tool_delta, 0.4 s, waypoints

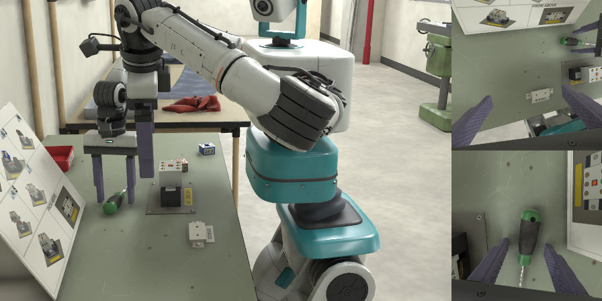R -267 517 1207, 0 100 0, -100 0 8, 65. L -141 296 920, -3 96 29, -11 -30 95, 128. Base. Camera 538, 0 31 95, 100 -1 0

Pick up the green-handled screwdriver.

R499499504500500500435 L500500500 B500500500
